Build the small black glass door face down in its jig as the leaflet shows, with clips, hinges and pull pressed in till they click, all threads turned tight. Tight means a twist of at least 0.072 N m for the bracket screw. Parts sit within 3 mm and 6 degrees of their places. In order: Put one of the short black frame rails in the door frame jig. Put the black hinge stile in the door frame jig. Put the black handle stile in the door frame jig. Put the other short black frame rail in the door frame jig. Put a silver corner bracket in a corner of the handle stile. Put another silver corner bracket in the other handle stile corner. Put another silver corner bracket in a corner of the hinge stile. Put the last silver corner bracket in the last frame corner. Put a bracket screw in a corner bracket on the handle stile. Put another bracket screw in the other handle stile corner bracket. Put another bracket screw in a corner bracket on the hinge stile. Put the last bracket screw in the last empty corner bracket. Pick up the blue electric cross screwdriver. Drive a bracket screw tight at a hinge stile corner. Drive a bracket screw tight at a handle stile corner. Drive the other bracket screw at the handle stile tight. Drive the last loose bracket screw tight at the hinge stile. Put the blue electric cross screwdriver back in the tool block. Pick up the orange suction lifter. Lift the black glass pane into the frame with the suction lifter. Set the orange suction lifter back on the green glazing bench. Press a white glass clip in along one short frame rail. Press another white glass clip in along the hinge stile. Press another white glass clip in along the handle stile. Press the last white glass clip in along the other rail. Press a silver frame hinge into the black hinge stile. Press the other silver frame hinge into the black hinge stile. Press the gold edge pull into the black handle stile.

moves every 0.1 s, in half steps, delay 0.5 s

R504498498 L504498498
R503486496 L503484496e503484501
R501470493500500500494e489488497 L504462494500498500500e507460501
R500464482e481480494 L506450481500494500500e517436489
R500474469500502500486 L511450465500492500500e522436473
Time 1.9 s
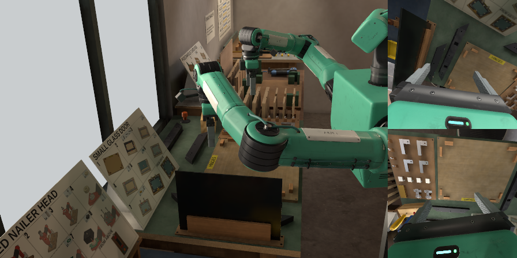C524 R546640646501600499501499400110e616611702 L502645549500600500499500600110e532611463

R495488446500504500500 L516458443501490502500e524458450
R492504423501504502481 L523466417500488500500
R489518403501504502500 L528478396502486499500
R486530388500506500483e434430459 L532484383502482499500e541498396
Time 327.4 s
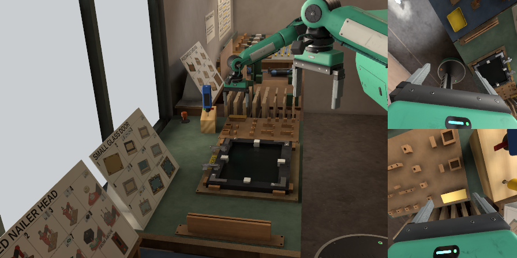C524 R539689730501600499404501529100e624598745 L567593486500600500444500583110e637572434

hold
R502498499
hold
hold
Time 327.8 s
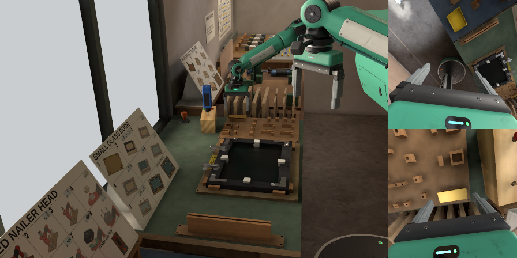C524 R540696732501600500403501523100e622599744 L567593486501600500444500583110e637572434

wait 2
R504514500
R506528499
R504534498502498499500
R502530499
R502524499500500500500
R502520499
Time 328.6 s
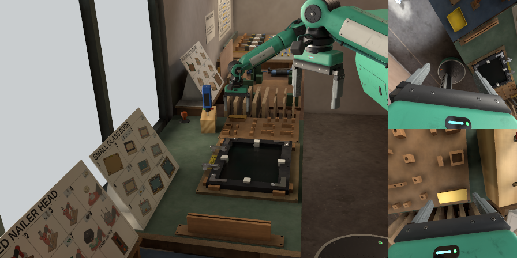C524 R540696732500600500403500524100e622600744 L567593486501600500444500583110e637572434

R502512499
hold
hold
R503496501500500500460
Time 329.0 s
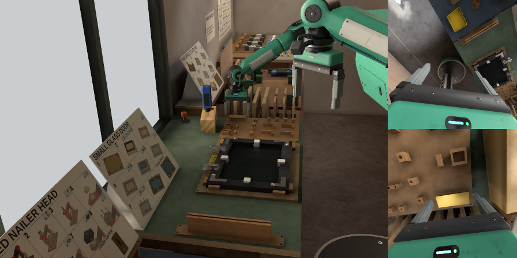C524 R540703732501600501403501523100e620602743 L567593486501600500444500583110e637572434

R503498501500500500460
R502498499500500500460
R502498499500500500490
R502498499500500500490
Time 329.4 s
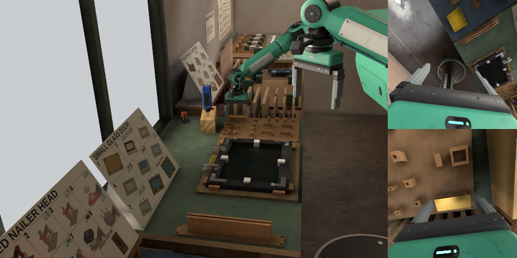C524 R540705732501600500403501523100e619603742 L567593486501600500444500583110e637572434

R502498499500500500490
hold
hold
hold
hold
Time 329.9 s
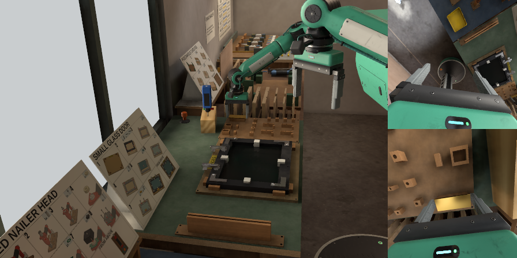C524 R540705732501600500403501523089e619603742 L567593486501600500444500583110e637572434

R502474499500502500500
R503452496500506500500
R508446485501510502500
R513454469500516500500
R519462445500522500500
R525470422500528500500
R532480400500534500500
R537488387500538500500e489494497
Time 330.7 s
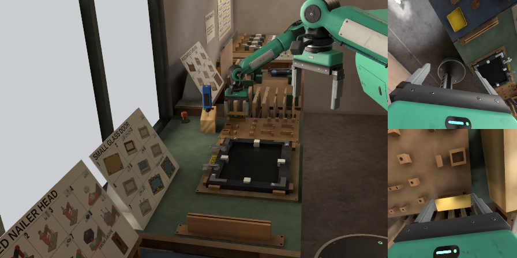C524 R540699731501600500403501526089e621601744 L567593486501600500444500583110e637572434

R540494381498540501500
R539494379498542501500
R541494378499542498500
R539494379499540498500
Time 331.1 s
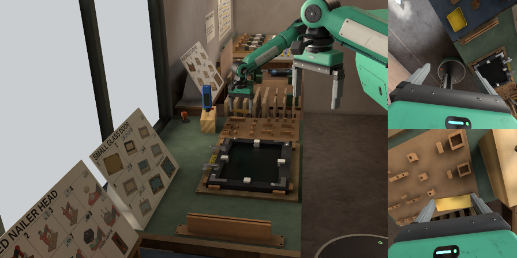C524 R545692715500600501411500546089e624598745 L567593486501600500444500583110e637572434

R540494381498540501500
R540496381498540501500e447514466
R542496380500542500500
R539494379500542500500
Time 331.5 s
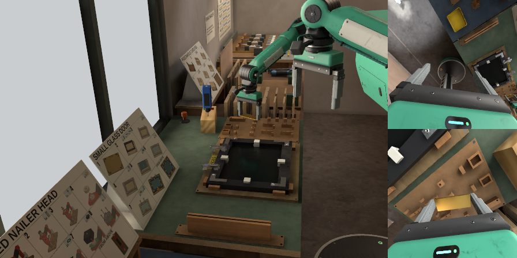C524 R552691693500600500426500567089e621598744 L567593486501600500444500583110e637572434

R540496381500540500500
R540494381498540501500
R540496381498542501500e432534429
R540494381498542501500
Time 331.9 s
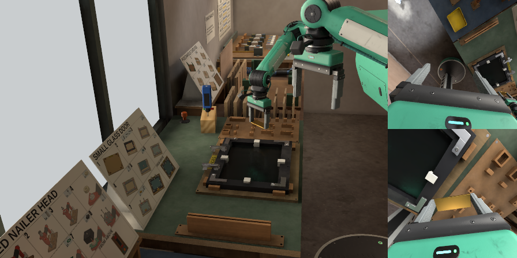C524 R561690664500600500451500587089e609603737 L567593486501600500444500583110e637572434

R540496381500540500500
R539496383499540498500
R536500394498536501500
R531508410498532501500e463536418
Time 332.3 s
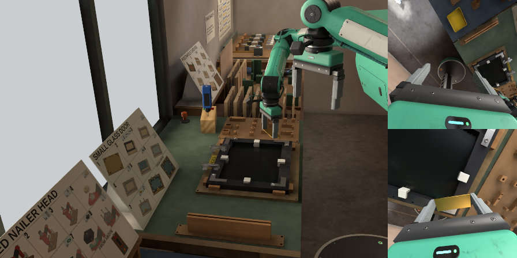C524 R569689639500600500480500598089e596610724 L567593486501600500444500583110e637572434

R525516434500526500500
R516524456500518500500
R508532480498512501500
R504532495
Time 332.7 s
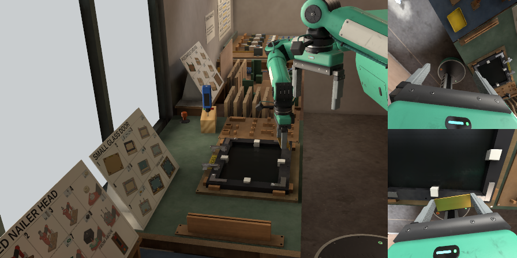C524 R576689614500600500508500600089e584619706 L567593485501600500444500583110e637572434

R504520503
R501506502500502500500
R501500502
hold
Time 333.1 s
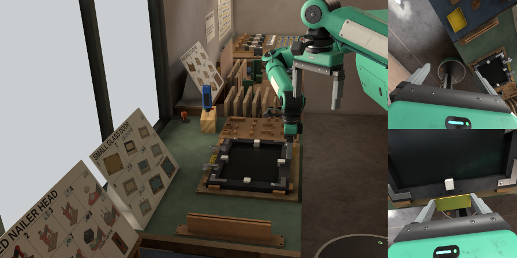C524 R580694603500600500522500598089e580625695 L567593485501600500444500583110e637572434

hold
hold
hold
hold
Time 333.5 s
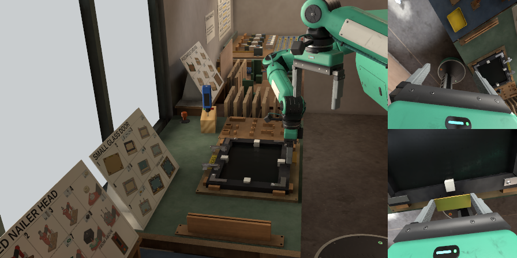C524 R580697604500600500524500597089e581627695 L567593486500600500444500583110e637572434

hold
hold
R502498504
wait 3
R500502500
R500506500499498498500
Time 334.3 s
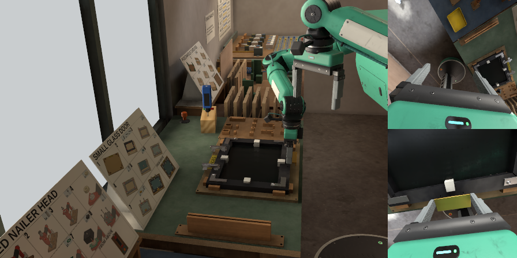C524 R580697604500600500524500597089e581627695 L567593485501600500444500583110e637572434

R500508500
R501510502499500498500
R501510502499500498500
R501510502
R501510502
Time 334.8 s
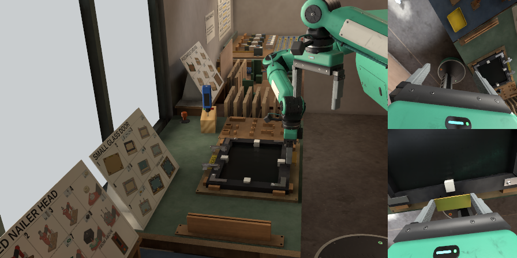C524 R580698604500600500523500597089e581627695 L567593485501600500444500583110e637572434

R503510501
R503510501
R501510502
R501506502
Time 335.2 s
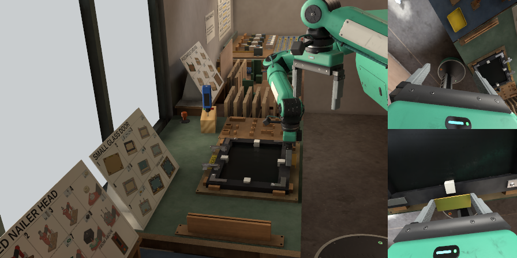C524 R580700604502600500523500597089e582628695 L567593485501600500444500583110e637572434

hold
hold
R501498502
hold
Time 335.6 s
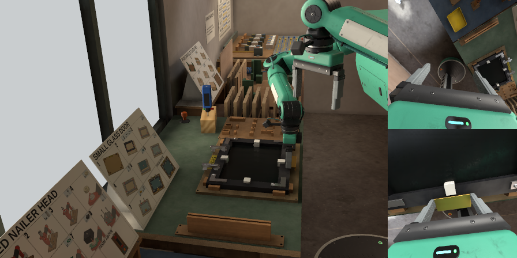C524 R580703604502600500523500597089e582630695 L567593485501600500444500583110e637572434

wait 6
R501498502500500500510
R501498502500500500509
hold
R503496501
R504492503
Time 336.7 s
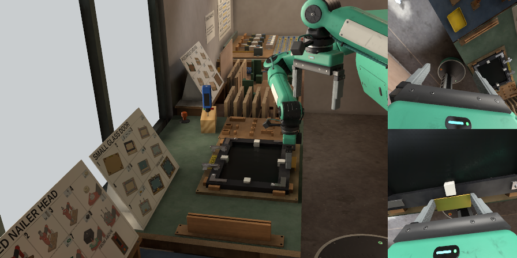C524 R580703603502600500523500597089e582630695 L567593485501600500444500583110e637572434

R502490504
R499490503499500503500
R499494503
hold
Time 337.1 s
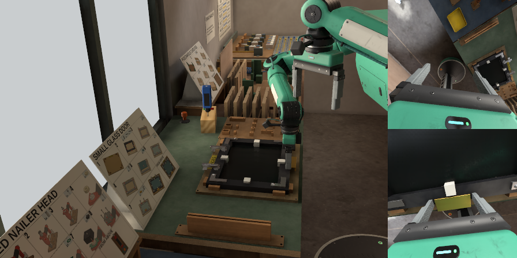C524 R579703604502600500523500597098e582630695 L567593485501600500444500583110e637572434

R501498502500500500460
R501498502500500500460
R501498502500500500466
hold
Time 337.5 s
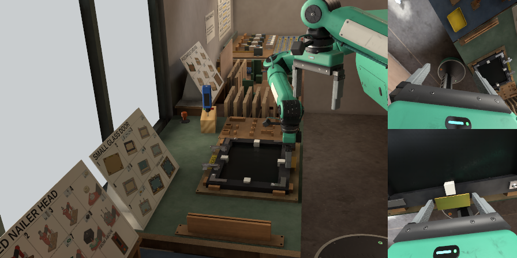C524 R579701604501600499523500597098e582629695 L567593485501600500444500583110e637572434

hold
hold
R503502501
R503508501
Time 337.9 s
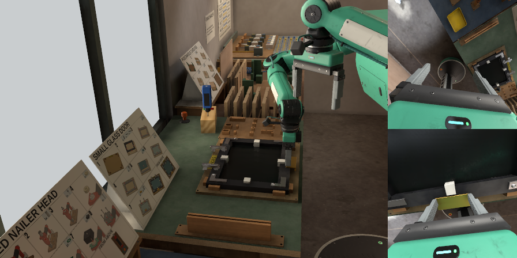C524 R579701604501600499523500597066e582629695 L567593485501600500444500583110e637572434

R503514501
R503518501
R503524501
R503528501
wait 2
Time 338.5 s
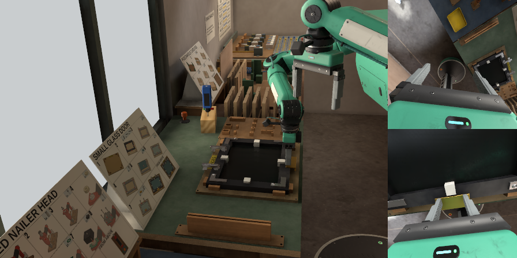C524 R579702604501600500523500597054e582629695 L567593485501600500444500583110e637572434

R503524501
R503522501
hold
hold
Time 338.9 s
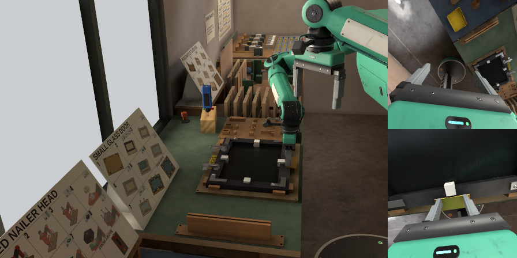C524 R579702604500600500523500597054e582630695 L568593485500600500444500583110e637572434

R501498502
R503492501
R503472501
R502450504
R492430506
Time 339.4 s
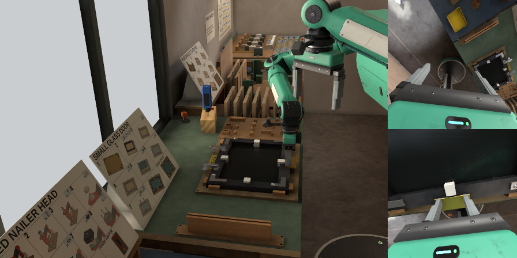C524 R579702604501600500523500597054e582630695 L567593485500600500444500583110e637572434

R484422508
R471420510
R459422512
R446426514e487450509
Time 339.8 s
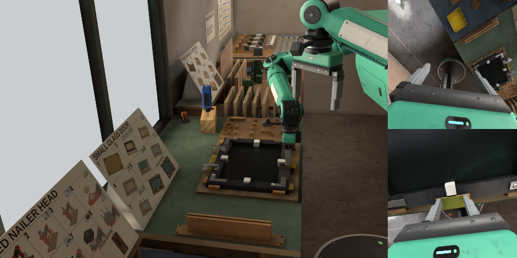C524 R579699603501600500523500597054e582628696 L567593485501600500444500583110e637572434

R437428517e487446509
R425430520
R417432522
R411436523
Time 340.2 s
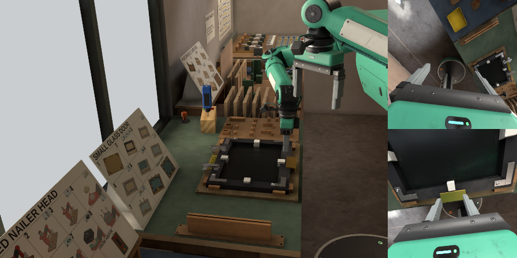C524 R574683605501600499523500597054e579619698 L567593485500600500444500583110e637572434

R409440524
R417448522
R427458519
R443474516
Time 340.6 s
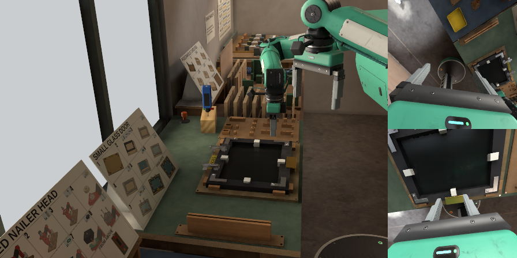C524 R562670608501600499523500597054e577611700 L567593485501600500444500583110e637572434

R457490513
R475508508
R488518506
R497514504
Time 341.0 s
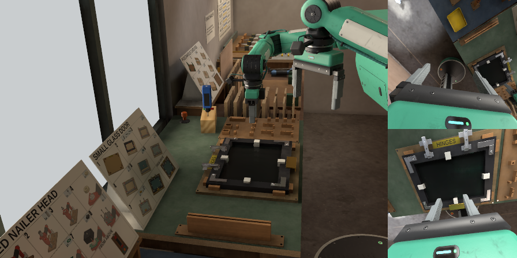C524 R543657612501600499523500597054e576603699 L567593485501600500444500583110e637572434

hold
hold
hold
hold
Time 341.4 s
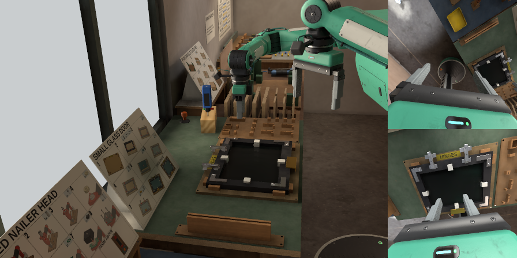C524 R532656615501600499523500597054e575602698 L567593485501600500444500583110e637572434

hold
hold
hold
hold
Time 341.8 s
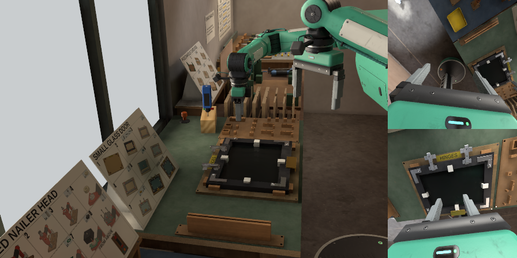C524 R532657615501600500523500597054e575602698 L567593485500600500444500583110e637572434

hold
hold
hold
hold
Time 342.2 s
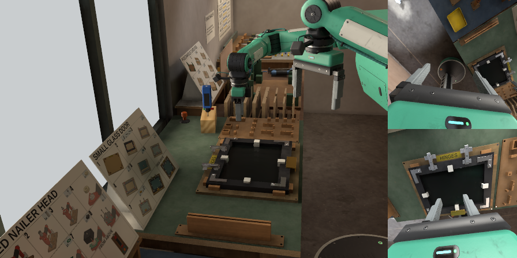C524 R532657615501600500523500597054e575602698 L567593485501600500444500583110e637572434

hold
hold
hold
hold
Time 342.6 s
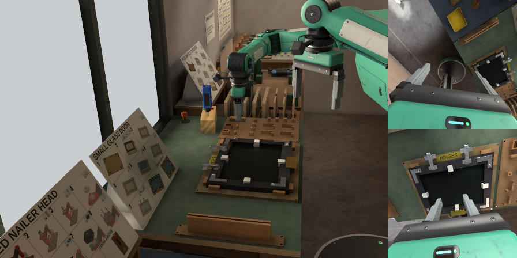C524 R532657615501600500523500597054e575602698 L567593485501600500444500583110e637572434

done
